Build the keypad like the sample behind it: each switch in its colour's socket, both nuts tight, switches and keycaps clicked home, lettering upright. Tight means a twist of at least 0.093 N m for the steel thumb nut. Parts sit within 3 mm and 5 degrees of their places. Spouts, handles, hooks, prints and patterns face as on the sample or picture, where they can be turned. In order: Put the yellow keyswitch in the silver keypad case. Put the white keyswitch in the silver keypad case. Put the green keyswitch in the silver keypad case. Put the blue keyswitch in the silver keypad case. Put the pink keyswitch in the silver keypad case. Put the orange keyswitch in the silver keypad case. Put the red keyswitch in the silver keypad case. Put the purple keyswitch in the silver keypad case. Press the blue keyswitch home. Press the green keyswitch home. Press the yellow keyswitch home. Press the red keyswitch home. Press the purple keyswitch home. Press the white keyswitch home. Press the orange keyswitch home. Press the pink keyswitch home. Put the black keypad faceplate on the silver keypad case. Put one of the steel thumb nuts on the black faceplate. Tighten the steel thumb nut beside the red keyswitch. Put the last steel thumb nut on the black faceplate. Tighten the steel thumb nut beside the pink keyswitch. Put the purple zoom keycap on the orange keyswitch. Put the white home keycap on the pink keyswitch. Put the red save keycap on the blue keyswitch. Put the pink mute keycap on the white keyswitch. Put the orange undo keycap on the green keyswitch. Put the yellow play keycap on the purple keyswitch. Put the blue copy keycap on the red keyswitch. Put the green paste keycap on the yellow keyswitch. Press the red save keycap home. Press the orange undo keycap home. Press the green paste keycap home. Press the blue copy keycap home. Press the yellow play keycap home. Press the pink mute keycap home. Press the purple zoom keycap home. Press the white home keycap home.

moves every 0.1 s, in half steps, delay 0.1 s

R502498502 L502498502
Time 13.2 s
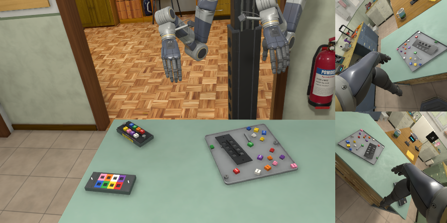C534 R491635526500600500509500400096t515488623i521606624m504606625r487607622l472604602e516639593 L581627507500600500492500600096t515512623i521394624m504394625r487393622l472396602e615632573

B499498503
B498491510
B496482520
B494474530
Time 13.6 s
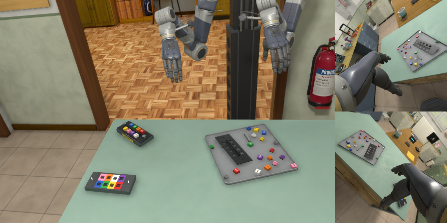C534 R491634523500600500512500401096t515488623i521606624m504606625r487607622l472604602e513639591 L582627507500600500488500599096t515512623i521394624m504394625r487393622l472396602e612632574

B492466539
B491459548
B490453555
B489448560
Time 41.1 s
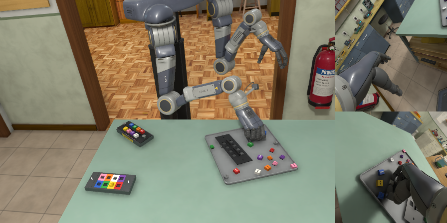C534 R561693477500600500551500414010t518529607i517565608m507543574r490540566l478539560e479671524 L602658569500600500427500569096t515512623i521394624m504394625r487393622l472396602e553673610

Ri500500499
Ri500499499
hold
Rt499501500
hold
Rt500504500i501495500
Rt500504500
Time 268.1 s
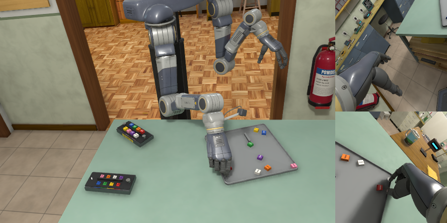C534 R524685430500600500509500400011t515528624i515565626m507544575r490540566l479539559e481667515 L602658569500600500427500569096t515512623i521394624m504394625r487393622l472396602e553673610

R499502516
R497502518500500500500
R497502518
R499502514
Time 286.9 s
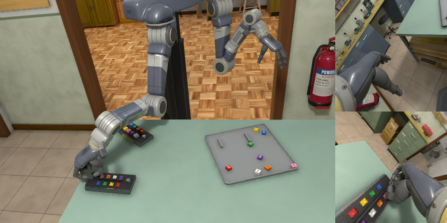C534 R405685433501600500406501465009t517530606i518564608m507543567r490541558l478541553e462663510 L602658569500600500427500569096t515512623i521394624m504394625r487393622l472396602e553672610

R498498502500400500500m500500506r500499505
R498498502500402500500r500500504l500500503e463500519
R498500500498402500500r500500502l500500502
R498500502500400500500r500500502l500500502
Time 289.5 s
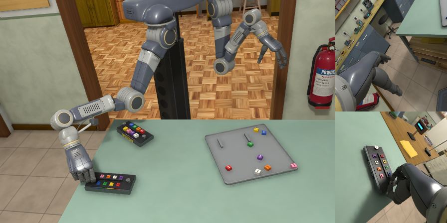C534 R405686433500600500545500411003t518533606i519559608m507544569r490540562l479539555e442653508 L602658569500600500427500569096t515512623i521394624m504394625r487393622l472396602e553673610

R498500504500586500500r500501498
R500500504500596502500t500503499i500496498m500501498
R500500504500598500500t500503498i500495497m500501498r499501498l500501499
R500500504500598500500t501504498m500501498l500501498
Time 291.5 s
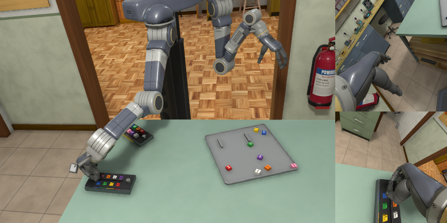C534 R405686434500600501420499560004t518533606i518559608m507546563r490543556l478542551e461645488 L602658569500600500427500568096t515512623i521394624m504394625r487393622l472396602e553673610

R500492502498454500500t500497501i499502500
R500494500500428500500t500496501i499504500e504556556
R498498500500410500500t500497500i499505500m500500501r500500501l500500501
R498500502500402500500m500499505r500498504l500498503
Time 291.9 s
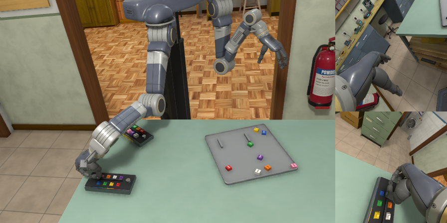C534 R405685434500600500402500521009t518530607i518562608m507546563r490543556l478542551e462657500 L602658569500600500427500568096t515512623i521394624m504394625r487393622l472396602e553673610

R500498502500400500500t499500500i500502500m500498507r500499503l501497504
R500498502498402500500t499500500m500498507r500498506l500499504
R500498502498402500500m500499506r500499505l500500502
R498498500500400500500m500500505r500500504l500500502
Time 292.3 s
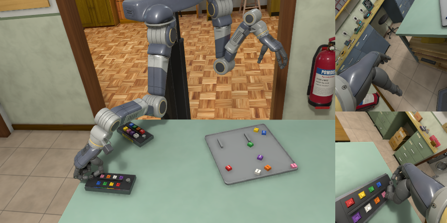C534 R405685433500600500415500448010t518530606i518565608m507543570r490541561l478540555e462664512 L602658569500600500427500569096t515512623i521394624m504394625r487393622l472396602e553673610

R498498500500400500500r500500502e463498519
R498500502500402498500r500500502l500500502
R498500502500400498500r500500502
R498498500498400498500r500500502l500500502
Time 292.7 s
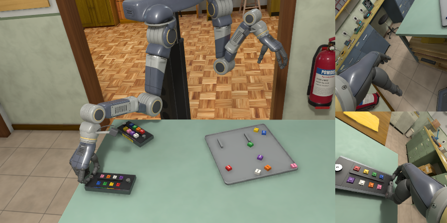C534 R405685433500600501474501404010t518530606i518565608m507543574r490540565l478540557e453662514 L602658569500600500427500569096t515512623i521394624m504394625r487393622l472396602e553673610

R498498502498402498500l501500501
R498498502500414500500
R498500502500432500500l501499501
R500502504500458500500
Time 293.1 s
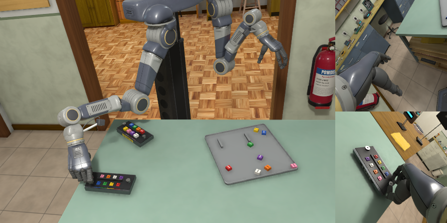C534 R405685433500600500541500409010t518529606i518565608m507543574r490540566l479540559e440652508 L602658569500600500427500569096t515512623i521394624m504394625r487393622l472396602e553673610

R500502504500482500500
hold
R500500502
hold
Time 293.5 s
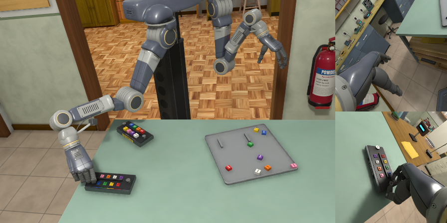C534 R405686433500600500553500415010t518529606i518565608m507543574r490540566l479539559e439650507 L602658569500600500427500569096t515512623i521394624m504394625r487393622l472396602e553673610

hold
Rt500504500i500495500
Rt500505500
Ri501495500
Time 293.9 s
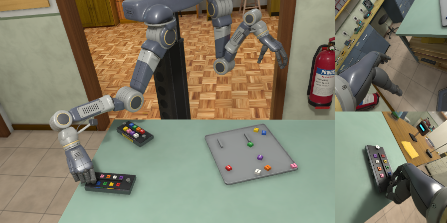C534 R405686433500600500553500415006t518532606i518561608m507543574r490540566l479539559e439650507 L602658569500600500427500569096t515512623i521394624m504394625r487393622l472396602e553673610

Rt500499500i501494500
Rt500497500i501495500
Rt500499499i500499499
Rt500502498i500498497m500500499r500500498l500500499
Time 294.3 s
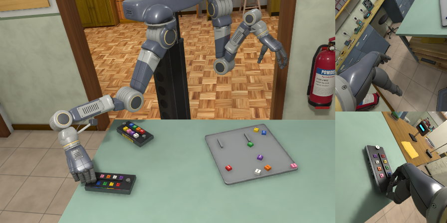C534 R405686433500600500553500415005t517531606i519558608m507543574r490540566l479539559e439650507 L602658569500600500427500569096t515512623i521394624m504394625r487393622l472396602e553673610

Rt501506497i501496496m500500497r500500497l500500497
R500498504498502500500i501495497l501500497
R500498504498510500500t500505499i501494498m500500497r500500497
R500498504500522500500i501493497m500500497r500500497l501501498
R500498504500550500500m500500497l501500498
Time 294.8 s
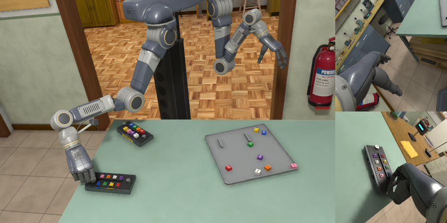C534 R405686433500600500548500412003t517533606i518558608m507544571r490540563l479539556e441652508 L602658569500600500427500569096t515512623i521394624m504394625r487393622l472396602e553673610

R498500504500578500500t501504498m500500497r500500497l500500498
R498500504500592500500m500500497r500500497l500500498
R498500504500598500500
R500500504500598500500m500500497r500501497l500501498
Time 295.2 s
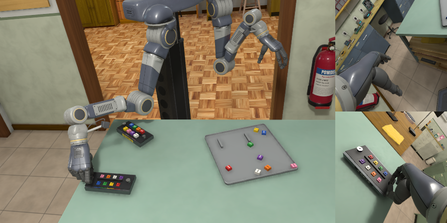C534 R404686433500600500491500400003t518533606i518558608m507544567r490540559l479540554e453662514 L602658569500600500427500568096t515512623i521394624m504394625r487393622l472396602e553673610

R500500506500600500500
R500500506500600500500
R500500506500600500500m500501498r499501499l500501499e523498482
R502500506500600502500
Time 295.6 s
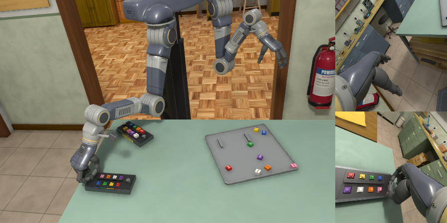C534 R404686434501600500425501434003t518533606i518558608m507544564r490541557l479540552e461664512 L602658569500600500427500569096t515512623i521394624m504394625r487393622l472396602e553673610

R502500504500600502500
R502500504500600500500r500501499l500501499
R502500504500600500500
R502500504502596500500
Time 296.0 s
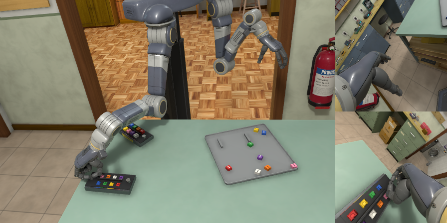C534 R405686434500600500400500505003t518533606i518558608m507545563r490542556l478542551e463657500 L602658569500600500427500569096t515512623i521394624m504394625r487393622l472396602e553673610

R502498504500586500500
R502498504500560500500
R500498502500534500500
R500498504500514500500
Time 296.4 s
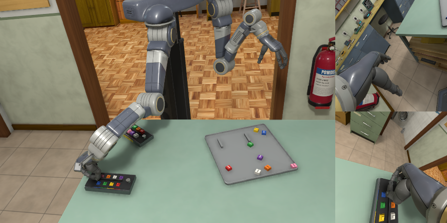C534 R405686434500600500417500556003t518533606i518558608m507545563r490542556l478542551e461646488 L602658569500600500427500569096t515512623i521394624m504394625r487393622l472396602e553673610

hold
hold
R500496502t499503498i501495498r500501500
R500496502498494500500t499501499i500498499
R500494502498476500500t500499500i500501500r500499500
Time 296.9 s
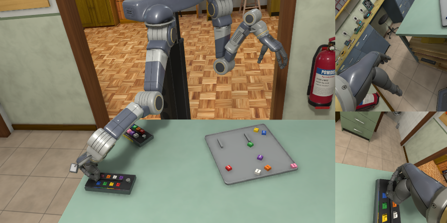C534 R405686434500600501419500559003t519533606i518558608m507545563r490543556l478542551e461646488 L602658569500600500427500568096t515512623i521394624m504394625r487393622l472396602e553673610

R500492502500454500500t500497501i500502500r500499500
R500494502500430500500t500496501i499504500e504554556
R500498500500410500500t500496500i499504500
R498498500500402500500t500499499i500504499m500499505r500498502l500499501
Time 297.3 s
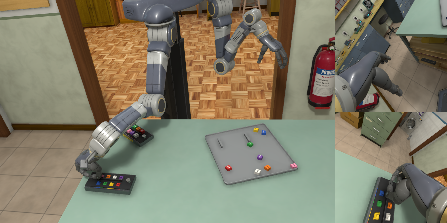C534 R405685434500600500402500521008t518530607i518561608m507545563r490542556l478542551e463657500 L602658569500600500427500569096t515512623i521394624m504394625r487393622l472396602e553673610

R498498500498402500500m500499506r500499506l501498505
R500498502498402498500t499501500m500500506r500499505l500498504
R500498502500400500500t499500500m499500506r500500504l501498506
R498498502500400500500m499500505r500500502
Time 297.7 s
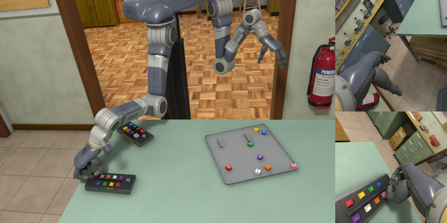C534 R405685434500600500420500440009t518530606i518564607m507544570r490540561l478540555e462664512 L602658569500600500427500569096t515512623i521394624m504394625r487393622l472396602e553673610

R498500502500402500500r500500502l501499504e465500520
R498500500498400500500m500500502r500500502
R498498500500400498500r500500502
R498498500500400498500r500500502
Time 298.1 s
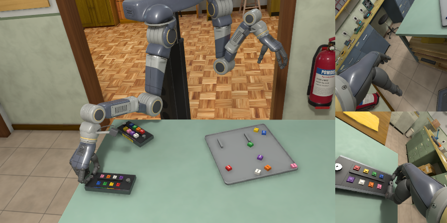C534 R405685433499600500474500403010t517529606i518564607m506544573r490540564l479539559e453662514 L602658569500600500427500569096t515512623i521394624m504394625r487393622l472396602e553673610

R498498502498402498500r500500502
R498498502498414498500
R498500502500432500500
R500502504500458500500
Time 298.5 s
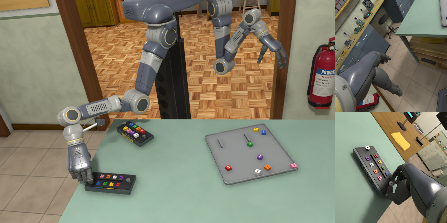C534 R405685433500600500541500409010t517529606i518564607m506544574r490540566l479539559e441652508 L602658569500600500427500569096t515512623i521394624m504394625r487393622l472396602e553673610

R500502504500482500500
hold
hold
Rt500504500i500496500
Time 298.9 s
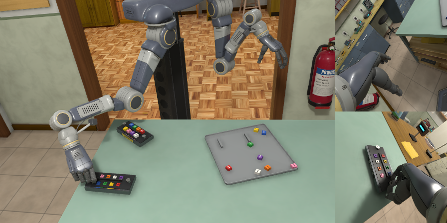C534 R405686433500600500553500415010t517529606i518564607m506544574r490540566l479539559e439650507 L602658569500600500427500568096t515512623i521394624m504394625r487393622l472396602e553673610

Rt500505500
Ri500496500
Ri500496500
Rt500497500i500496500
Rt500498500i500499500
Rt500502498i500498498m500500499r500500499l500501499
Rt501505498i501496498m500500497r500500497l501500497
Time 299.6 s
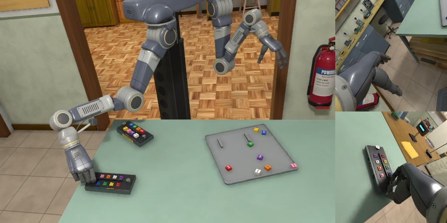C534 R405686433500600500553500415005t517532606i518559608m506543574r490540566l479539559e439650507 L602658569500600500427500569096t515512623i521394624m504394625r487393622l472396602e553673610

R500498504500502500500t500502499i500498499
R500498502500510500500t500502499i500497499m500500497r500500497l501500497
R500500502500522500500m500500497r500500497l500500497
R498498504498550500500i500496499m500500497
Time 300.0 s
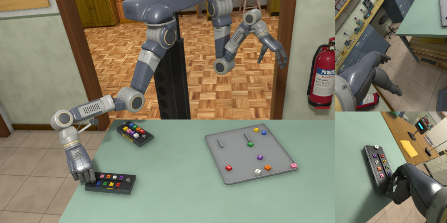C534 R405686433500600500546500411003t518533606i518559608m506544570r490540562l479539556e441652508 L602658569500600500427500569096t515512623i521394624m504394625r487393622l472396602e553673610

R498500504500578500500t500502499i501496498m500500497r500500497l500501498
R498500504500592500500t500503499i501495498m500500497r500501498
R500500504500596500500m500500497r500501498l500501498
R500500504500598500500t500504499i501494497m500500497r500501498
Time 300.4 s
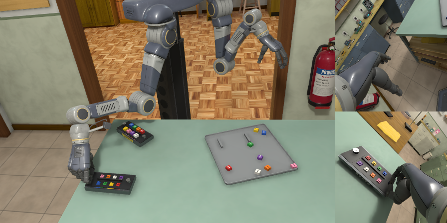C534 R404686433500600500482500402003t517534606i518560608m506544566r491541559l479540553e453662514 L602658569500600500427500568096t515512623i521394624m504394625r487393622l472396602e553673610

R500500506500600500500i501493497m500501498l500501498
R500500506500600500500t501505498m500501498r499501498
R500500506500600500500l500501499e523498482
R500500506502600500500l500501499
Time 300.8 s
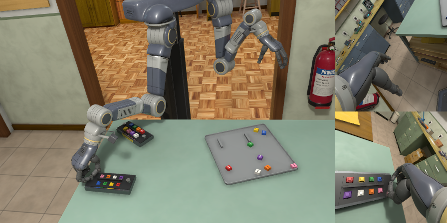C534 R405686434500600500419500442003t518534606i518559608m506545563r490542557l478541551e461664513 L602658569500600500427500569096t515512623i521394624m504394625r487393622l472396602e553673610

R500500506502600500500r500501499
R502500504500600502500
R502500504500600502500
R502500504500596500500
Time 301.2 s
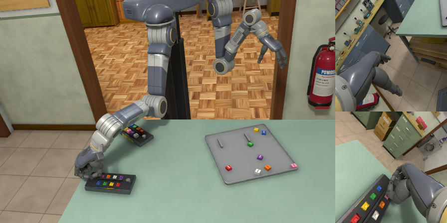C534 R405686434500600500401500514003t519534606i518559608m506545563r490542556l478542551e463657499 L602658569500600500427500569096t515512623i521394624m504394625r487393622l472396602e553673610

R502500504500586500500
R502500504500560500500
R500500504500534500500
hold
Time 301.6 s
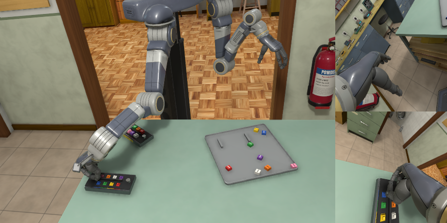C534 R405686434499600501419499558003t519534606i518559608m506545563r490542556l478542551e462646488 L602658569500600500427500569096t515512623i521394624m504394625r487393622l472396602e553673610

R500500504498504498500
hold
Rt498504499i501493496
R500500504500498500500t499503499i501495497
R500498504t500501500i501498499
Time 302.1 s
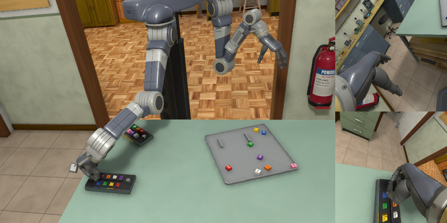C534 R405686434500600500420500560003t519533606i518559608m506545563r490542556l478542551e461645488 L602658569500600500427500568096t515512623i521394624m504394625r487393622l472396602e553673610

R500496504500494500500t500499500i500501500
R500494502498476500500t500498500i500503500
R500494500498452500500t500496500i499504500
R498496500500428498500i499505500m500499503r500499502l500499502e504556558
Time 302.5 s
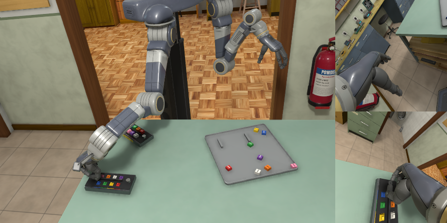C534 R405685434500600500410500544007t519531606i518561608m506545563r490542556l478542551e463650492 L602658569500600500427500569096t515512623i521394624m504394625r487393622l472396602e553673610

R498498502500410498500t499498500m500500506r500499504l500499503
R500498502498404500500m500500506r500497505l501497504
R500498500498402500500m500500506r500499506l501498505
R500498500500400500500m500499505l500500503
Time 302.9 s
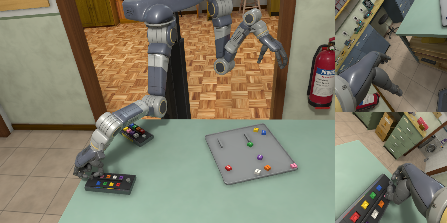C534 R405685434501600500403501474010t518529606i517565608m506544570r490540561l479539555e463662507 L602658569500600500427500569096t515512623i521394624m504394625r487393622l472396602e553673610

R498498502500400500500m500499504r500501503l500500503
R498498502498400500500m500500502r500500502
R498498500498400500500m500500501r500500502e465500522
R498500500500402500500l500500502
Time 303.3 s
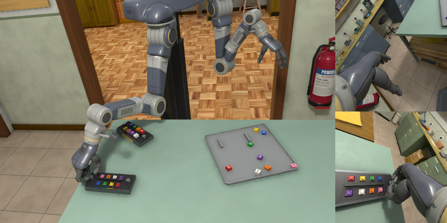C534 R405685433500600500448500414010t518529606i517565608m506543573r490540565l478539558e458664514 L602658569500600500427500569096t515512623i521394624m504394625r487393622l472396602e553673610

R498500502500402500500m500500501
R500498502500400498500
R498498502500402498500
R498498502498414498500l501500500
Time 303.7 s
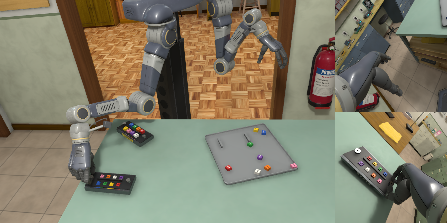C534 R405685433500600501520501402010t518529606i517565608m506543574r490540566l478539560e446657511 L602658569500600500427500569096t515512623i521394624m504394625r487393622l472396602e553673610

R498500502498430500500
R500502502500458500500
R500502502500484500500
R500502504500496500500
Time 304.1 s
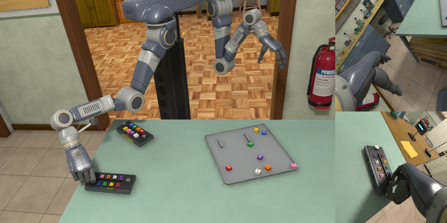C534 R405686433500600500553500415010t518529606i517565608m506543574r490540566l479539559e439650507 L602658569500600500427500569096t515512623i521394624m504394625r487393622l472396602e553673610

R500500504
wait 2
Rt500505501i501495500
hold
Rt500504500i501495500
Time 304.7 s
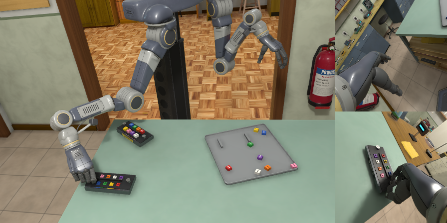C534 R405686433500600500553500415005t518533607i518561608m506543574r490540566l479539559e439650507 L602658569500600500427500569096t515512623i521394624m504394625r487393622l472396602e553673610

Ri500495500
Rt500498499i500499499
R500498502t500500499i500497498m500500499r500500499l500500499
Rt500503498i501495497m500500497r500500497l500500497
Rt500504498i501495497
R500498504500504500500t500505498i501494498m500500497r500500497
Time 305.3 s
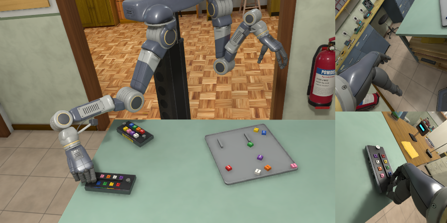C534 R405686433500600500553500415003t518533606i518559608m506543572r490540563l479539557e439650507 L602658569500600500427500569096t515512623i521394624m504394625r487393622l472396602e553673610

R500498504500514500500m500500497r500500497l501501498
R498498504500536500500t500504498m500500497l501501498
R498498504500564500500t501503499i501495498m500500497r500500497l501501498
R498498504500586500500i501496498m500500497r500500497l500500498
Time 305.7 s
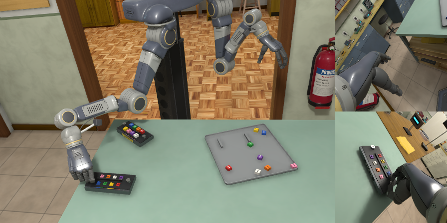C534 R405686433500600501527501404003t517534606i518559608m506543568r490540560l479540555e445656510 L602658569500600500427500568096t515512623i521394624m504394625r487393622l472396602e553673610

R498498504498596500500i501495498m500500497l500500498
R500500506498598500500t501504498i501495497m500500497r500501498l500500498
R500500506500598500500i501494497l500501498
R500500506502600500500t501505498i501493497m500501498r500501498
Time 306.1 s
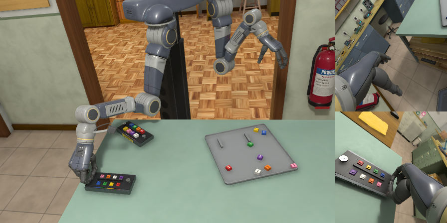C534 R405686433500600500455500411002t518534606i519559608m507543565r490541558l479540552e458664514 L602658569500600500427500569096t515512623i521394624m504394625r487393622l472396602e553673610

R500498506500600500500r499501499e527502488
R500498506500600500500r499501499l500501499
R500500506502600500500i501493496m500501499
R502500504502600500500r500501499
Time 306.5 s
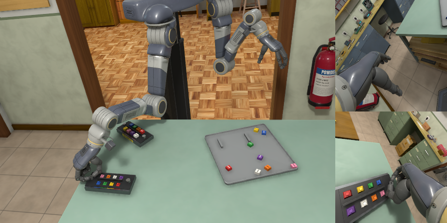C534 R405686434501600500403501476003t519534606i518559608m506545563r490542556l478542551e463662509 L602658569500600500427500569096t515512623i521394624m504394625r487393622l472396602e553673610

R502500504500600502500r500501499
R502498504500598502500
R502498504500592500500
R502498504500574500500
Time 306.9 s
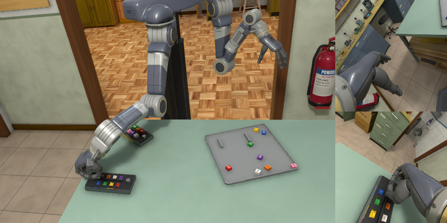C534 R405686434500600500408500540003t519534606i518559608m506545563r490543556l478542551e463651493 L602658569500600500427500569096t515512623i521394624m504394625r487393622l472396602e553673610

R502498504500546500500
R502498504500524500500t500504498i501494497
hold
hold
